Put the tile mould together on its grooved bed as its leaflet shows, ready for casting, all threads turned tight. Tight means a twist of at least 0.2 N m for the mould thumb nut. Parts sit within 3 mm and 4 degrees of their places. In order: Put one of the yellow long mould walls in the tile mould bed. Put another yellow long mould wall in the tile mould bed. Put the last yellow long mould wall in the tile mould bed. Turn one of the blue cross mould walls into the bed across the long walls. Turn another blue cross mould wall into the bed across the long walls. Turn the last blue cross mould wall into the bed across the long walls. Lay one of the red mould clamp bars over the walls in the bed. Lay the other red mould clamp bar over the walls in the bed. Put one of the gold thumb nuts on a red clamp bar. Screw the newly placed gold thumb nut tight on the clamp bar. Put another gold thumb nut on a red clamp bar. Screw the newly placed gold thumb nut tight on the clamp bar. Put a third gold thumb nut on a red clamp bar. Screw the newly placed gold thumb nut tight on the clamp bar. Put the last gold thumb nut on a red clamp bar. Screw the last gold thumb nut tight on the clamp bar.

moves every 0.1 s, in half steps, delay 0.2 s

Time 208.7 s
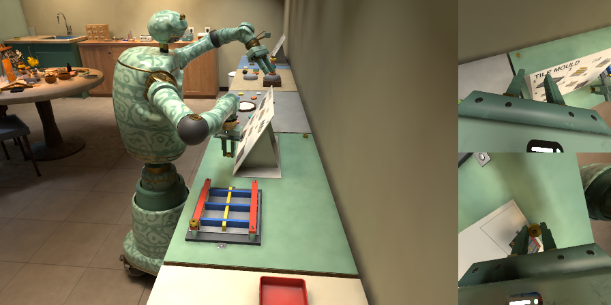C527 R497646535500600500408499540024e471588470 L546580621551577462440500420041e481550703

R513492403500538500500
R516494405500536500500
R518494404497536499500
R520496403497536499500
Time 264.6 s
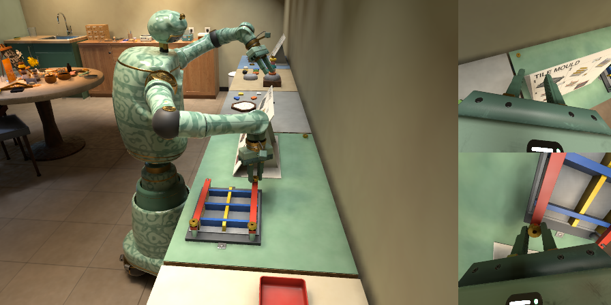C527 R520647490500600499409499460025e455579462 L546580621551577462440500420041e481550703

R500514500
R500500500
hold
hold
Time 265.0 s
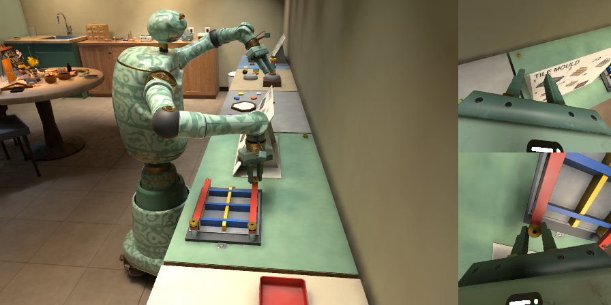C527 R520647490500600499409500460025e455579462 L546579622551577462440500420041e481550703

hold
hold
hold
R501498502
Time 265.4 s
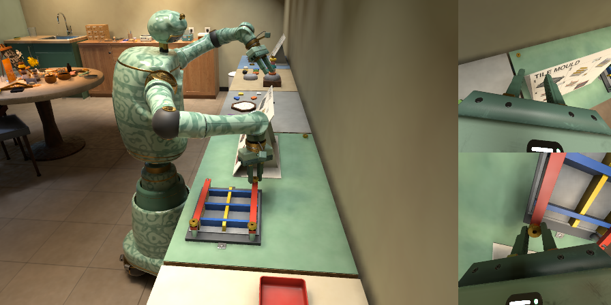C527 R520647490500600499409499460025e455579462 L546580621551577462440500420041e481550703

R501496502
R501494502
R500492500
R500498500
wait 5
R500498500500524500504
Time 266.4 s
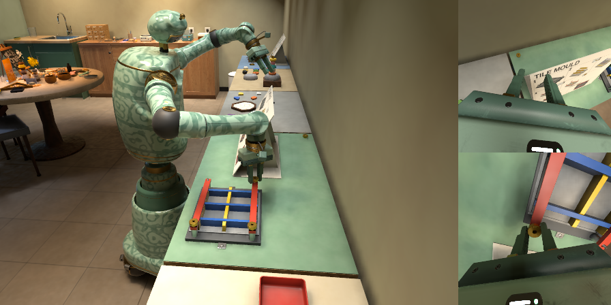C527 R520647490500600499409499460025e455579462 L546580621551577462440500420041e481550703

R500498500500550500500
R500498500500572500500
R500498500500590500500
R501498502500598500500
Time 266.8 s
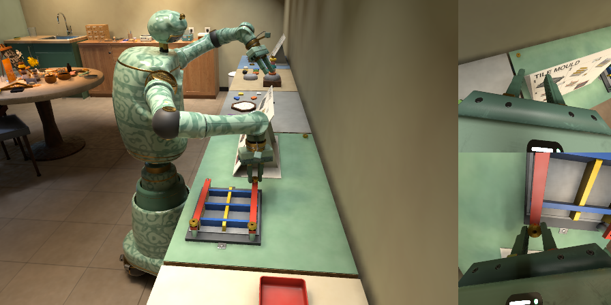C527 R520647490500600499401499484025e455579462 L546580621551577462440500420041e481550703

R501498502500598500500
R500498500500598500500
R500498500501596502500
R500498500501580502500
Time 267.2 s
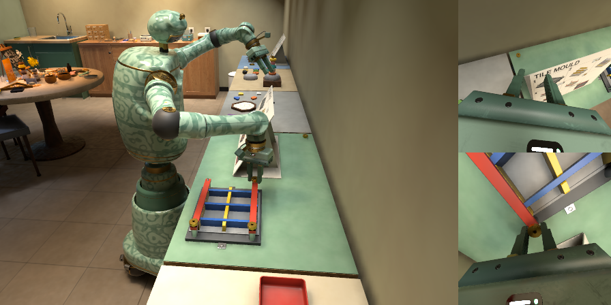C527 R520647490500600499416500554025e455579462 L546580621551577462440500420041e481550703

R500498500500558500510
R500498500500516500500
R500498500500476500500
R500500500500440500500
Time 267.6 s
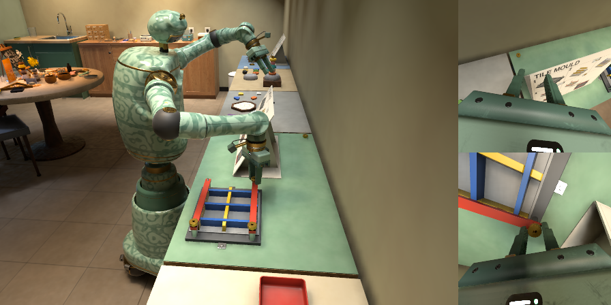C527 R520647490499600499454500589035e455579462 L546580621551577462440500420041e481550703

R500500500500414500500
R498500501500404500500
R498500501500402500500
R499500498500402500500
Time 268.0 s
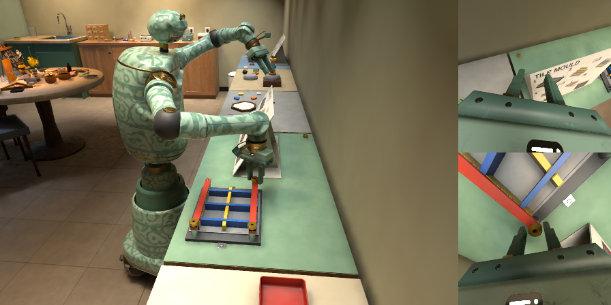C527 R521647490499600499417500556035e455580462 L546580621551577462440500420041e481550703

R499498498500404500500
R498498501500404500500
R498498501502402499500
R500500500502402499500
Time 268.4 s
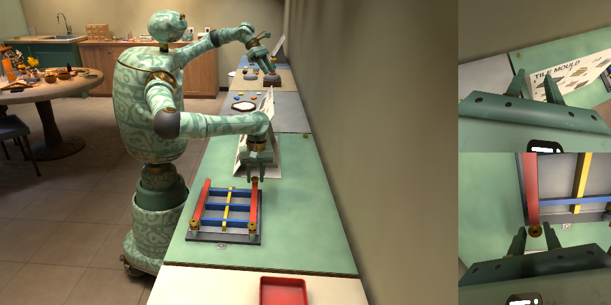C527 R520647489499600499401499485035e455580462 L546580621551577462440500420041e481550703

R500500500499404498500
R498498501499404498500
R498498501500402500500
R500498500500402500500
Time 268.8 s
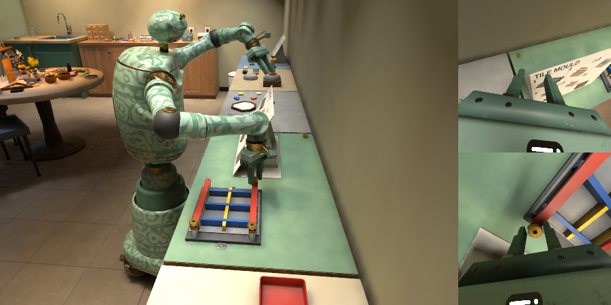C527 R520647490499600499437499422035e455580462 L546580621551577462440500420041e481550703

R500500500500404500500
R500500500500404500500
R500498500500406500500
R499498498500422500500
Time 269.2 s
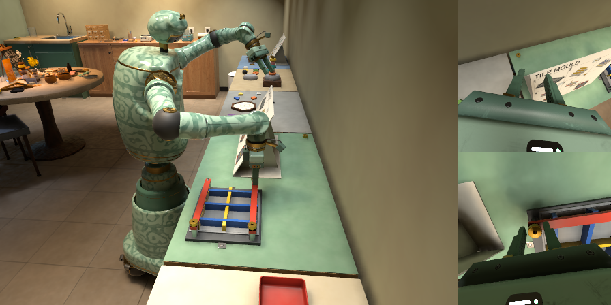C527 R520647490499600499507500400035e455580462 L546580621551577462440500420041e481550703

R499498498500446500484
R498498501500492500500
R498498501500540500500
R500498500500578500500
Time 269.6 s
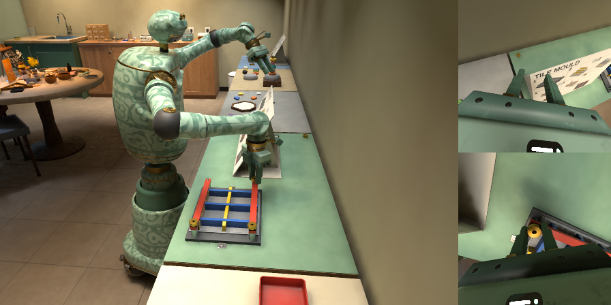C527 R520647490499600499553500415025e455580462 L546580621551577462440500420041e481550703

R500498500499600498500e501492497
R500498500499606498493
R500498500500606500500
R500498500500608500500
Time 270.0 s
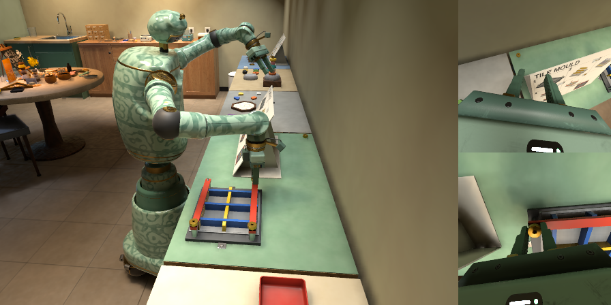C527 R520647490499600499495499400025e455579462 L546580621551577462440500420041e481550703

R500498500500608500500
R500498500500606500500
R500498500500606500500
R501498502500608500500
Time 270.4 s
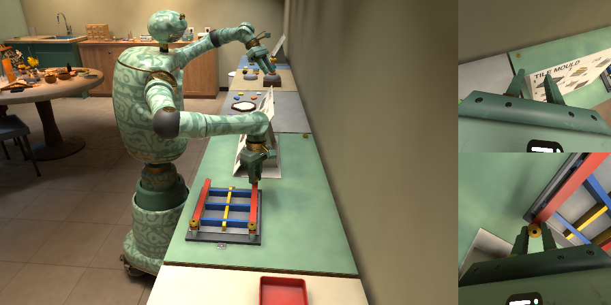C527 R520647489499600499423499436025e455579462 L546580621551577462440500420041e481550703

R501498502500608500500
R501498502500608500500
R501498502500606500500
R501498502500608500500
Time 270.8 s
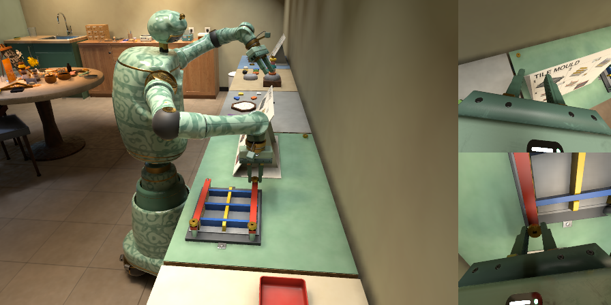C527 R520647489499600499401499512025e455579462 L546580621551577462440500420041e481550703

R501498502500604500500
R501498502500586500500
R501498502500562500510
R503498501502518499500
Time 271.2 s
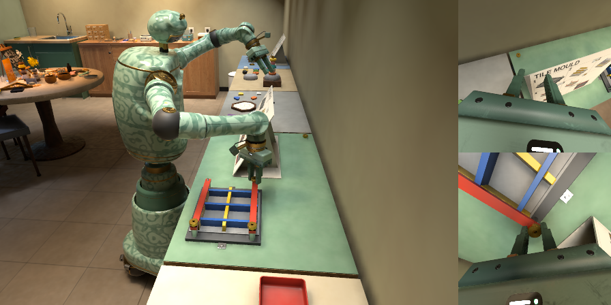C527 R520647489499600499439500579025e455580462 L546580621551577462440500420041e481550703

R500500500500476500500
R497500499500438500500
R498500501500414500500
R500498500500406500500
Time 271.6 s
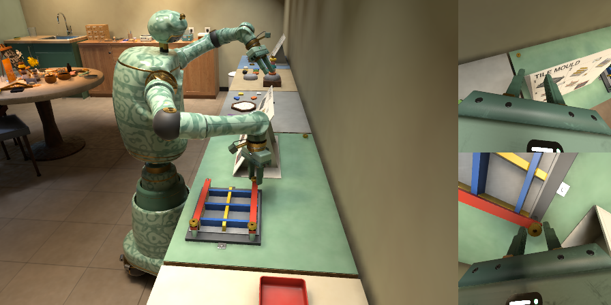C527 R521647490499600499441500581035e455580462 L546580621551577462440500420041e481550703

R500498500500404500500
R500500500500402500500
R498500501500402500500
R498498501500402500500
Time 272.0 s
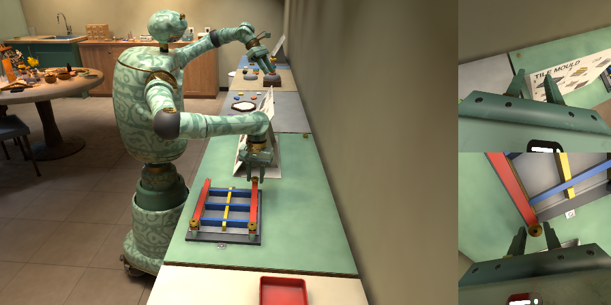C527 R521647490499600500402499522035e455580462 L546580621551577462440500420041e481550703

R499498498500402500500
R499498498501404497500
R500500500502404499500
R498500501500404500500
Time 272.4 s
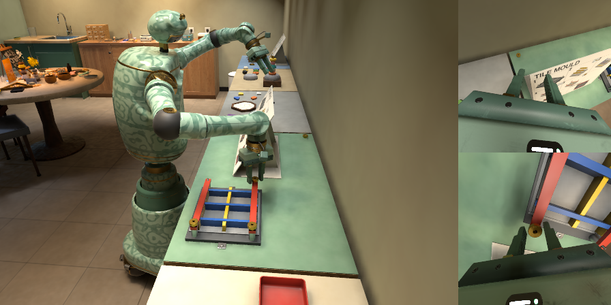C527 R520647490499600499414499450035e455580462 L546580621551577462440500420041e481550703

R498498501500402500500
R500498500499402498500
R500498500499404498500
R498500501500404500500e503492498
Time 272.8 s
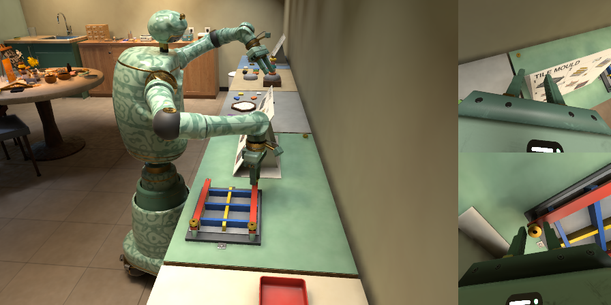C527 R520647490499600500471499404035e455580462 L546580621551577462440500420041e481550703

R500500500500406500500
R499498498500422500500
R497500499500442500500
R498498501500468500500
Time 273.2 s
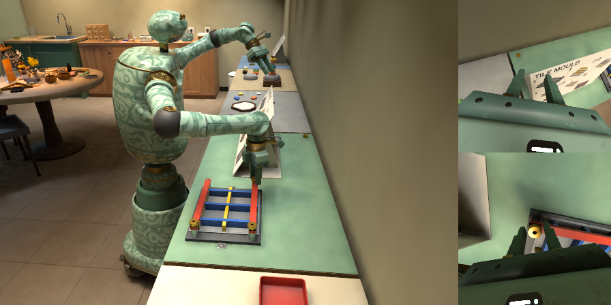C527 R521648490499600499540500409035e455579462 L546580621551577462440500420041e481550703

hold
hold
hold
R500500500500526500483
